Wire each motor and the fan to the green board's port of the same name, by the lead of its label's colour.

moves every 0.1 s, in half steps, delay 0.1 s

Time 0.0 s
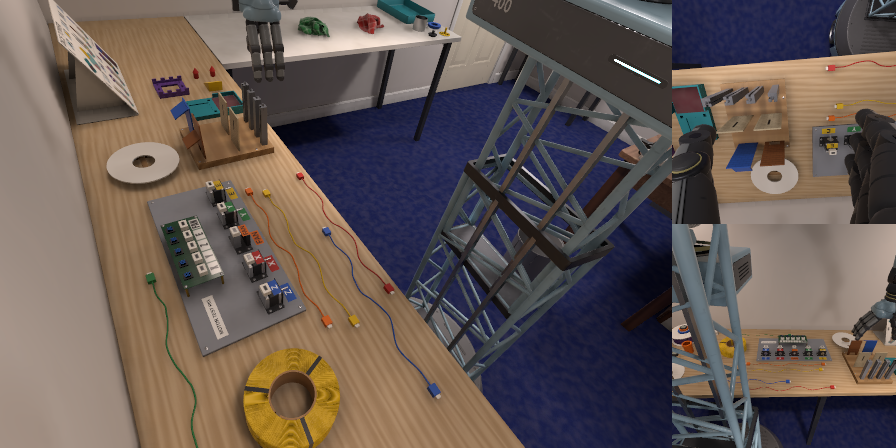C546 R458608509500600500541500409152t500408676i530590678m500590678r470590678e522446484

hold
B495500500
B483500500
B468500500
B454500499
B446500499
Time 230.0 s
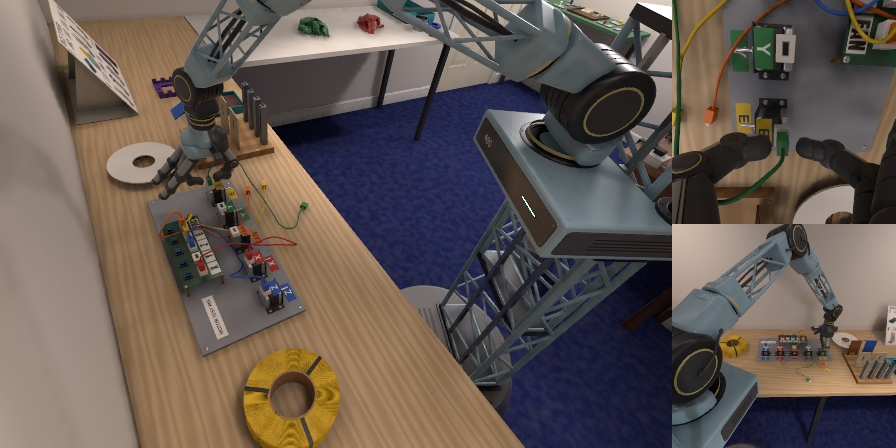C546 R431670446496600497415495448024t500475658i530621660m500522660r470625657e506520409

Rt500503500m500495500
Rt500504500m500495500
Rt500504500m500495500
Rt500504500m500495500
Rt500504500m500495500
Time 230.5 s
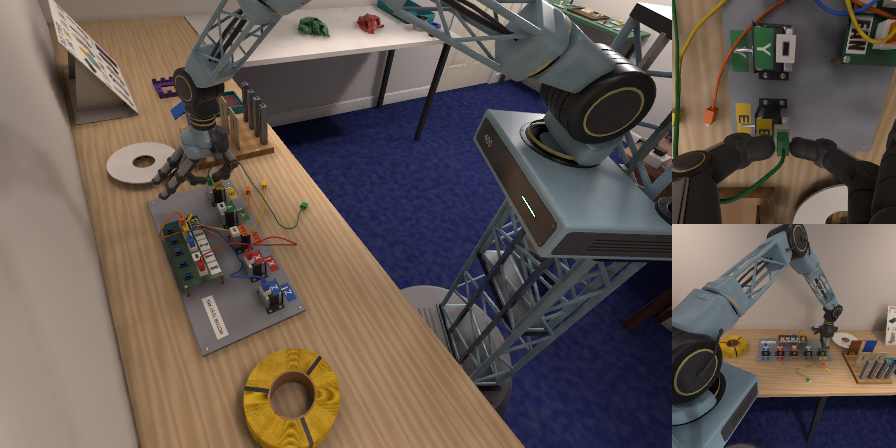C546 R431670446496600497415495448013t500479658i530621660m500515660r470625657e506519409

R500500500t500504500m500500499
Rt500502498m500495497
Rt500508495i500500499m500485492r500497503
Rt500513492i500496503m500477486r500493506
Rt500514491i500493505m500476484r500491508
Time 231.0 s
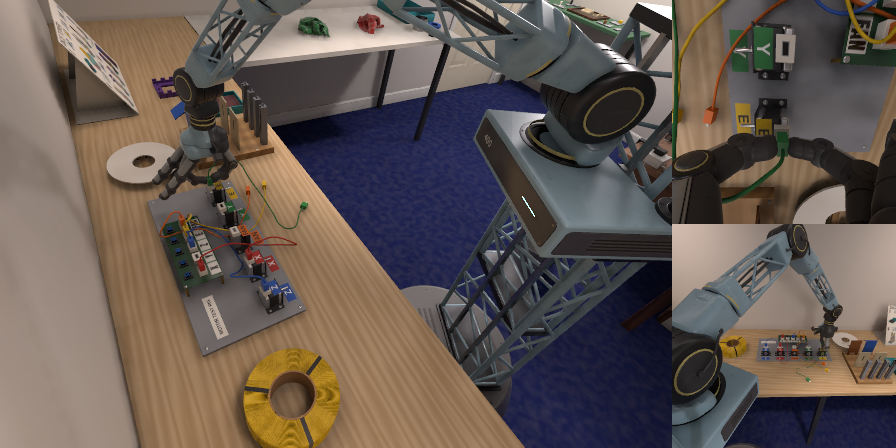C546 R431670446496600497415495448006t500482658i530619662m500512660r470623658e506520409

Rt500514492i500494505r500492506
R500494500i500496503m500477485r500492506
R500490500t500514492i500498501r500493505
R500484500t500515491m500476485
R500476500
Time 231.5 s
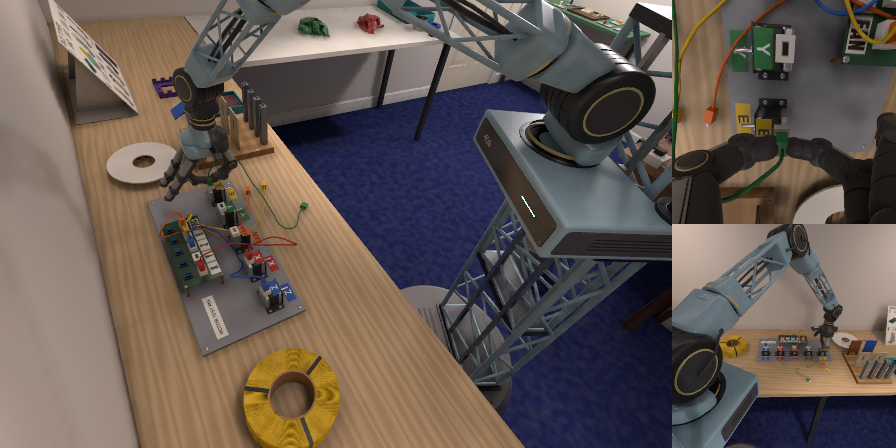C546 R431670446496600497415495448005t500482658i530609670m500511660r470608671e506519409

R500462500t500516491i500496503m500475484r500501499
R500448500i500494503
R502442495i500496503
R503432488i500501499
R504428467
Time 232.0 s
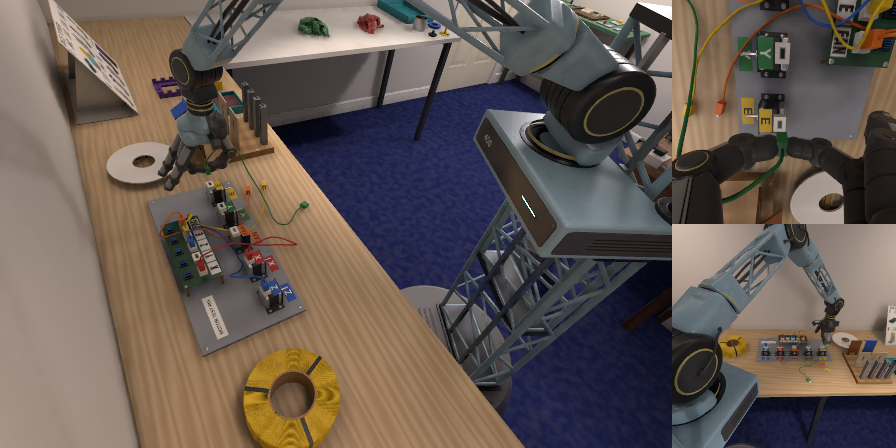C546 R431659446495600497415494448005t500483658i530602674m500511660r470603673e509512408

R508436443
R511460415e524466438
R513480396e521476428
R514494385e520484426
R516498384e519488429
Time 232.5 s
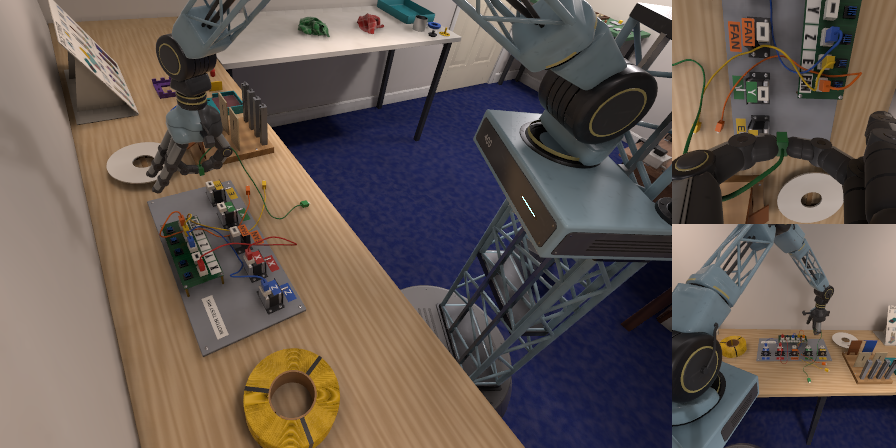C546 R433647426495600497415494448005t500483658i530603673m500511660r470603674e515501396

R516500384
R515500382
R514506385
R513516392e516508435
R512536413
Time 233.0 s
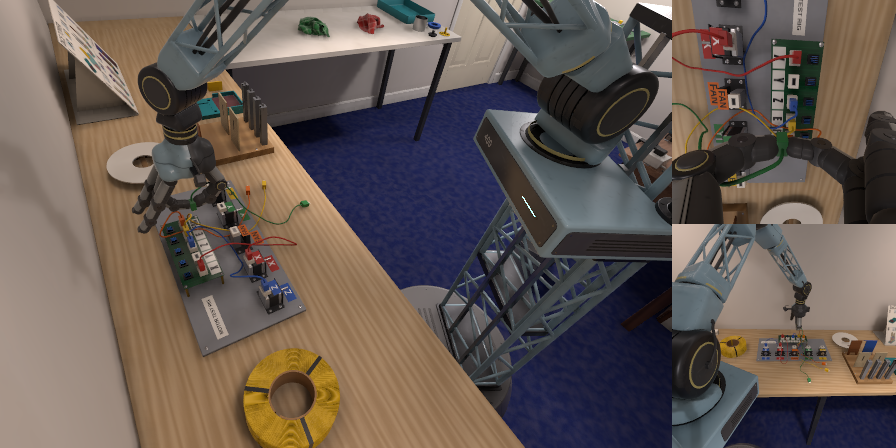C546 R437648396495600497415495448005t500483658i530603673m500511660r470603674e521499379

R508552437
R504564467
R502568486
R500564496
R500552500
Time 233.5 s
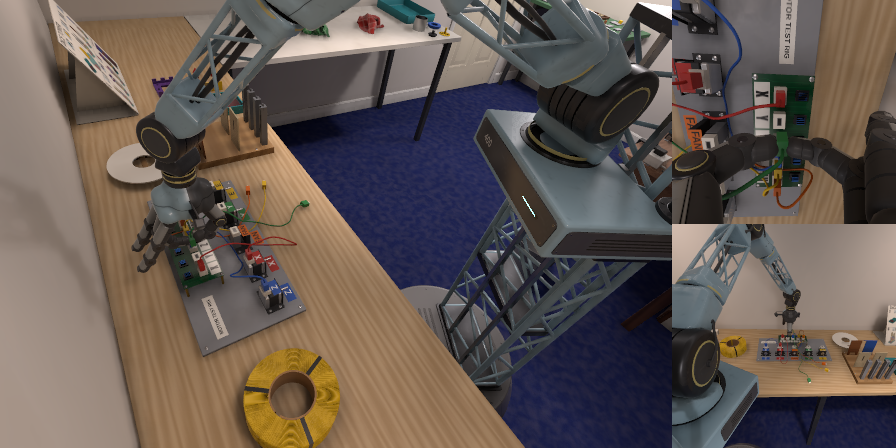C546 R438663384496600497415495448005t500483658i530603673m500511660r470603674e518507370

R500534500
R502516499
R500506500
R501502502
hold
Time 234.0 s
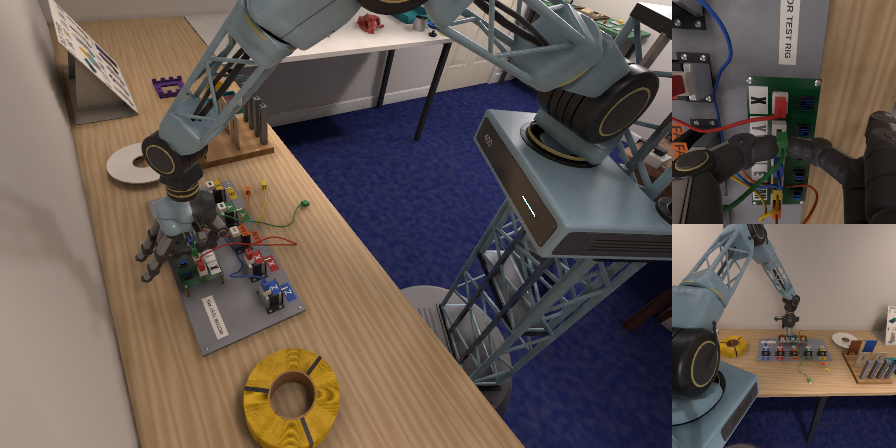C546 R438669384496600497415495448005t500483658i530603673m500511660r470603674e516513371

R501498502
hold
hold
R501500502t500517490m500474483
R503500501
R504502500
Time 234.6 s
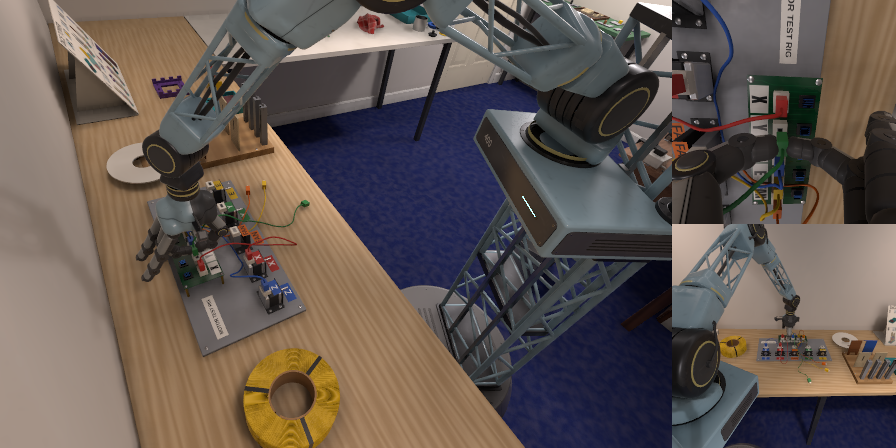C546 R438669384496600497415495448005t500483658i530603673m500511660r470603674e515512371

R504506498
R502506499
R500504500
hold
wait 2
R502506499t500518489m500471480e501506493
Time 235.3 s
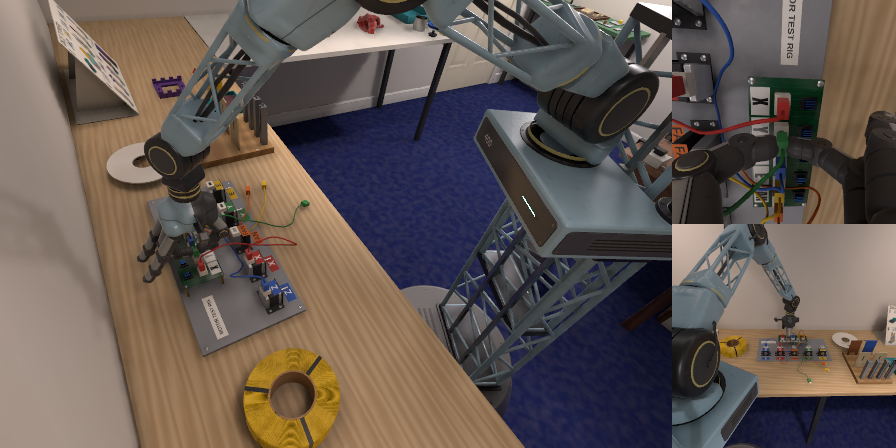C546 R439670384496600497415495448005t500483658i530603673m500511660r470603674e515513371

R502510499t500519488m500471479
R502514499
R500518500
R500524500
R500526500
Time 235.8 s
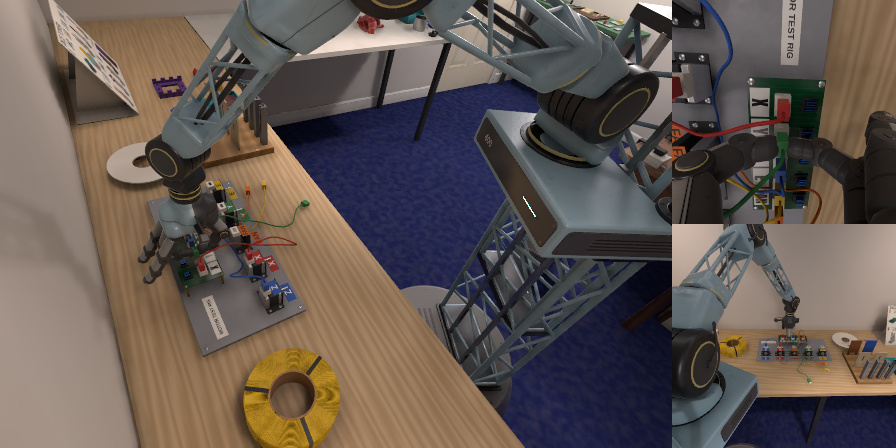C546 R439671384495600497415494448005t500483657i530603673m500511660r470603674e515514370

R502526499
R502520499
hold
R500516500
R500510500
R500504500
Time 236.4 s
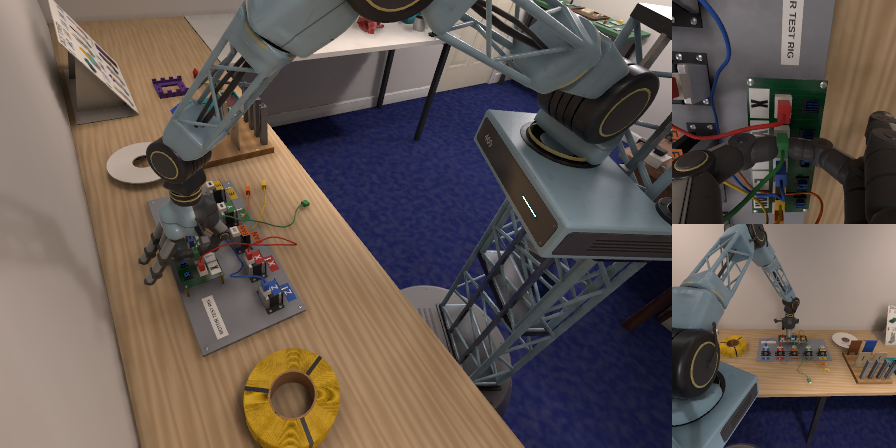C546 R439672384495600497415494448005t500483657i530603673m500511659r470603674e515515371

R502502499
hold
hold
R500500500t500510495i500503499m500484491r500503498
R500498500t500500499i500501500m500499500r500501500
Rt500499500m500500501
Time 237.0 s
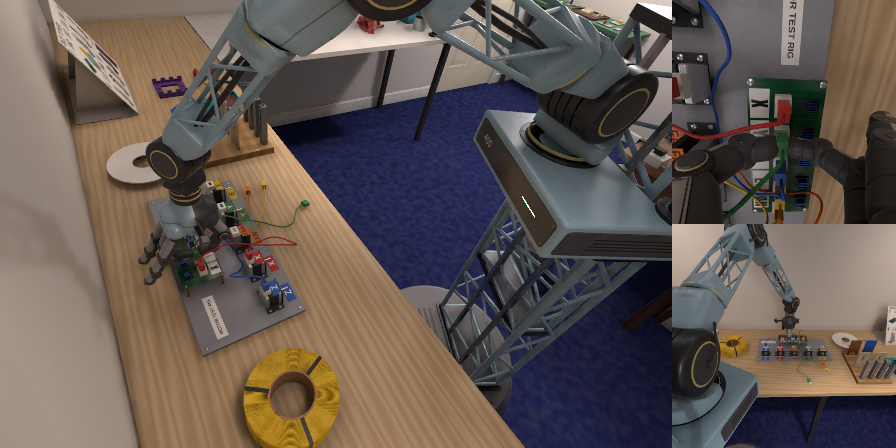C546 R439672384496600497415495448005t500483657i530604673m500511660r470602674e515514371

Ri500499501m500501500
Rt500500499
Rt500499499i500502499m500501499
R500496500t500495499i500504497m500505499r500503498
R500490500t500491501i500511493m500511500r500512492
R500478500t500489501i500515489m500513500r500513491
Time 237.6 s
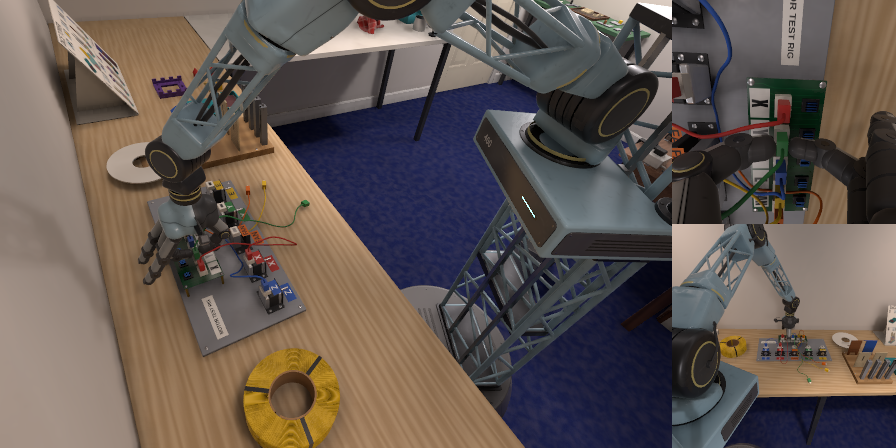C546 R439671384496600497415495448014t500479657i530604673m500516659r470605672e515514371

R501468502t500494501m500508501r500511492
R500456500502500499500t500498500i500509493r500507495
R500444500503500496500i500505496
R499436498504500494500t500501500i500505496r500505496e523472478
R498436501504500494500r500507494
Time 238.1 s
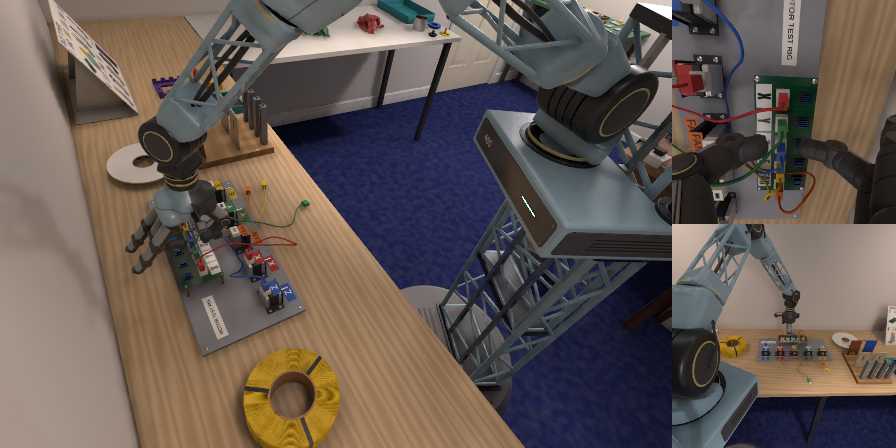C546 R439661384497600498415496448031t500471658i530616664m500526660r470618663e518508370

R498448501505500496500i500505496
R501466502503500496500i500505495
R500482500r500502498
Ri500504496
Ri500503497
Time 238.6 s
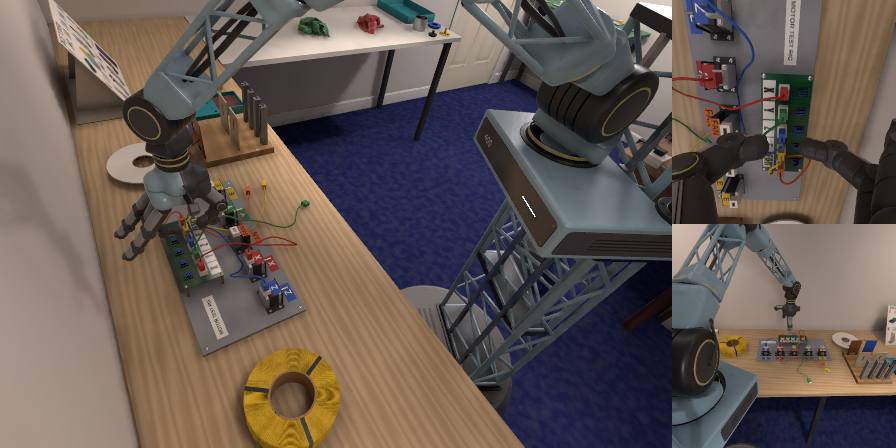C546 R439650384500600500415500448030t500472658i530620661m500526660r470624658e522503367

Ri500503497r500502498
R504500503500502500500
R514500516500508500500i500503497
R529500533500516500500i500506495
R550500558500528500500
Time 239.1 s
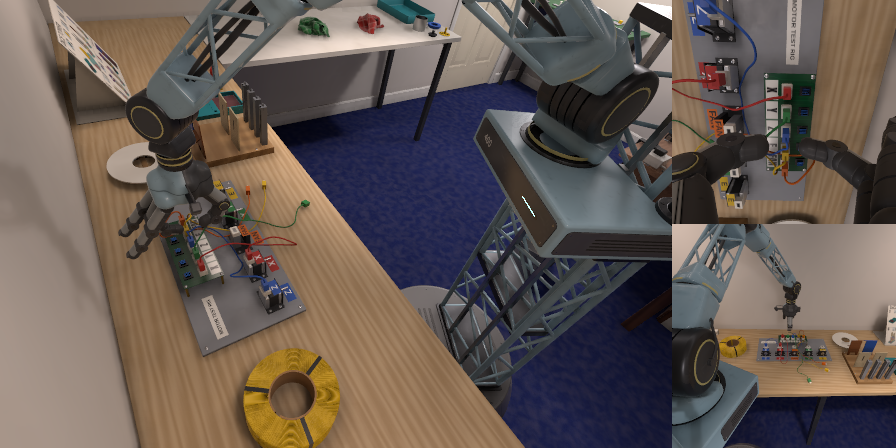C546 R441651386500600500413500451030t500472658i530618663m500526660r470623659e522502367

R568500578500538500500i500507493e516466519
R579498591500544500500i500503497e516462524
R583498591500544500500i500502498e514464529
R580498590500544500500i500504496
R581500592501546497500
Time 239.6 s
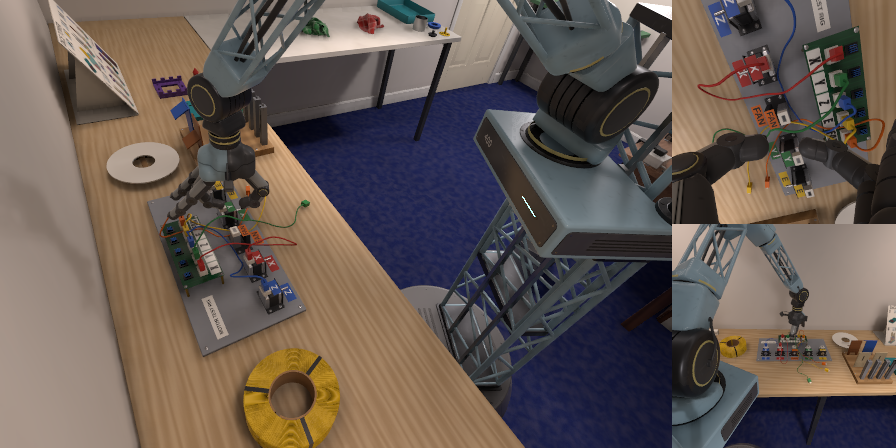C546 R459651407499600500401499485030t500472658i530622660m500526660r470623659e526493373

R581500592501546497500i500504496
R580502590501544497500i500503497
R580508590500544500500e498484543
R578514589500546500500e493492545
R572526583501548497500i500503497e485502552
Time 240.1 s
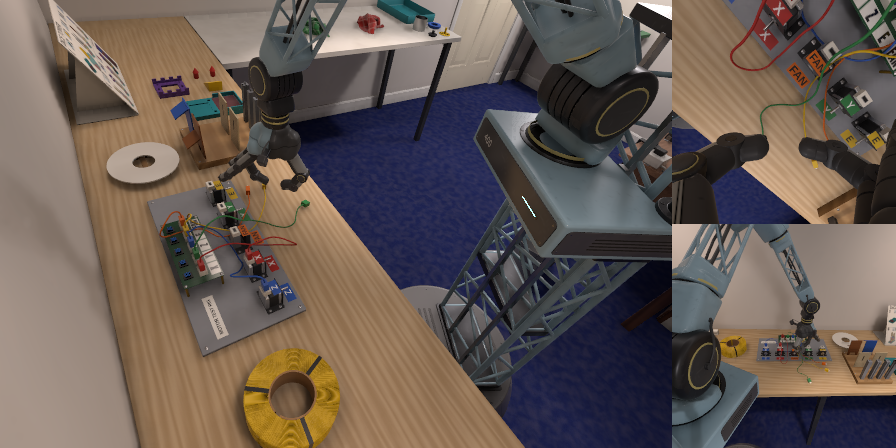C546 R481652430499600500403499526030t500472658i530621660m500526660r470623659e527486385

R567540577501550497500e478516557
R556560562500548500500e467532556
R543574548500542500500i500503497e460546556
R527578529500528500500e460550550
R514570516500516500500e466548540
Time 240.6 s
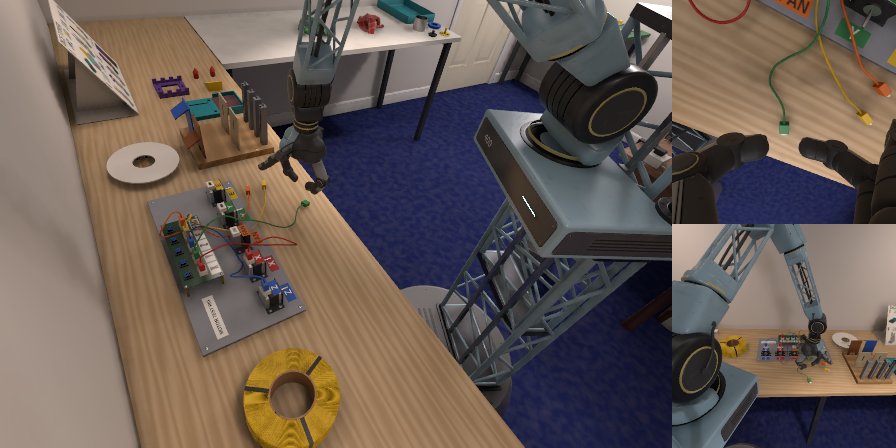C546 R495666447500600500422500563030t500472658i530620661m500526660r470623659e521492400

R505550506500508500500i500503497e476534529
R503530501e485522520
R498514501i500503497e494508510
R499504498i500503497e499502503
Ri500506494e501498502
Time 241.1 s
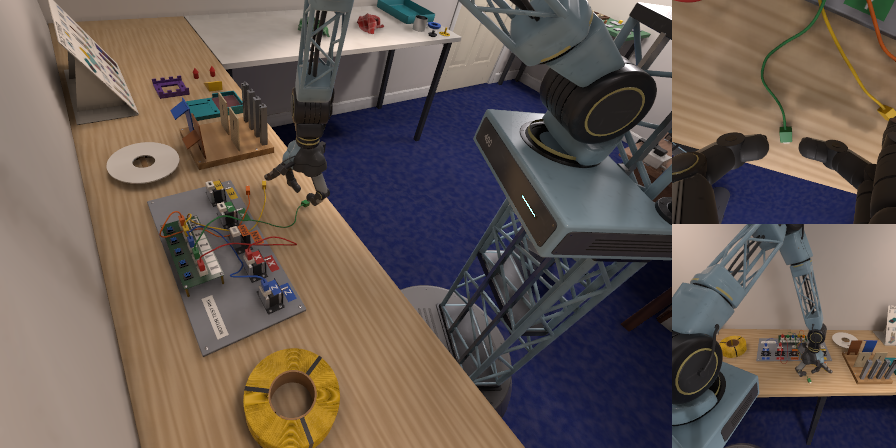C546 R497676448500600500425500567030t500472658i530618663m500526660r470623659e515500407

hold
R500500500
R501508502500502500500
R500518504500506500500
R502532510500508500500
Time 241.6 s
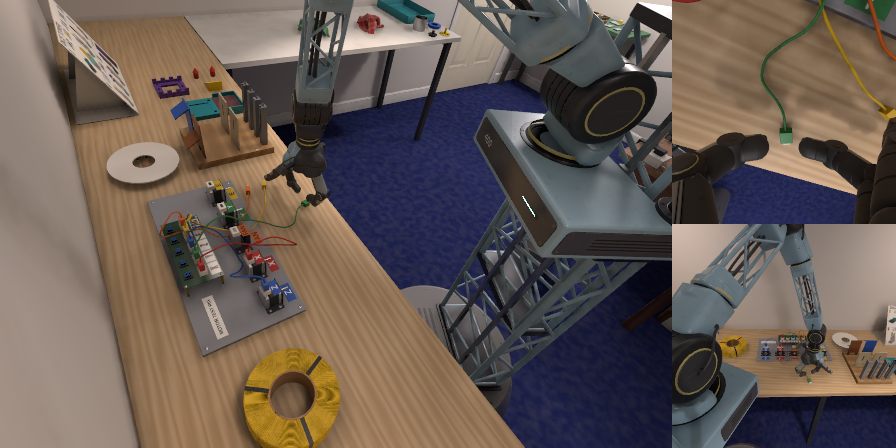C546 R497677448500600500426500567030t500472658i530619662m500526660r470623659e515500407

R503540512500510500500
R504540509500510500500
R501534506500508500500
R502528504
R501522502
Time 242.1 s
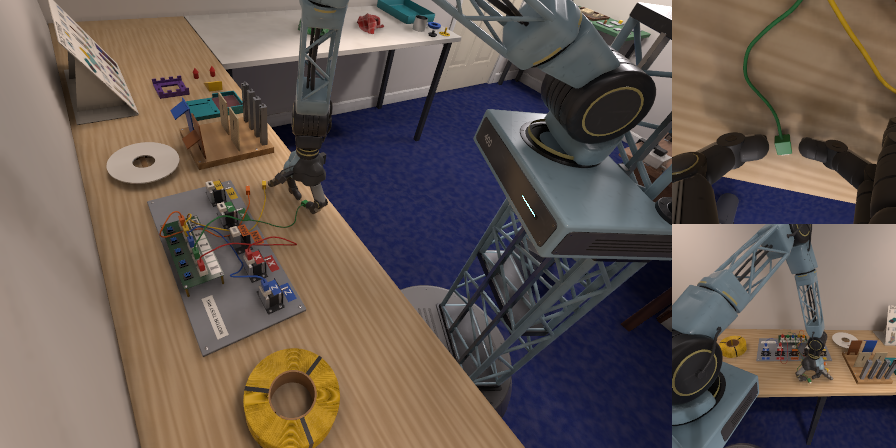C546 R497686450500600500432501573030t500472658i530619662m500526660r470623659e511507413

R501514502
R500508500
R500506500500502500500i500506494
Ri500507494
Ri500507493
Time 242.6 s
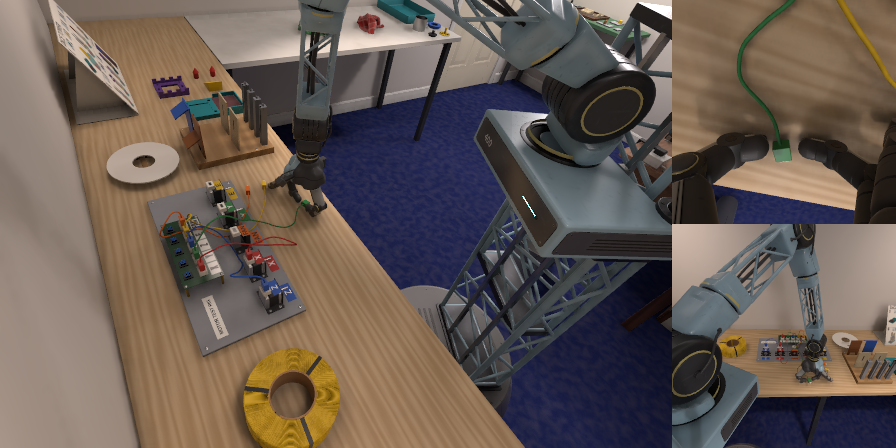C546 R497688451500600500432500573030t500472658i530620661m500525660r470623659e510509416

hold
R502504499t500501501i500502498m500499501r500502498
Rt500505500m500496500
R504504498
Rm500496500
